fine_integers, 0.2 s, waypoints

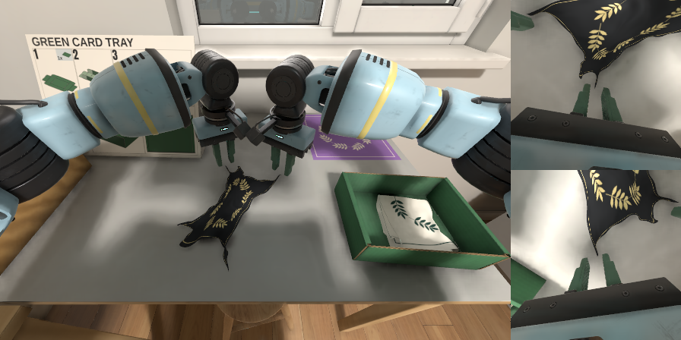R 582 -67 812, -1 -2 -100, 60 80 -2, 25. L 612 78 813, 0 2 -100, -44 90 2, 22. Base. Head 0 46. Camera 241 0 1153, 70 0 -72, 0 -100 0
58213,-6663,81229,-9966,-29740,378,2514,61171,7826,81330,-7110,30570,278,2183,0,0,0,-10,7986

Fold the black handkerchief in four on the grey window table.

58404,-6574,80629,-11271,-29320,202,2214,61471,7946,80630,-7520,30516,11,2183,2,-11,0,-10,7978
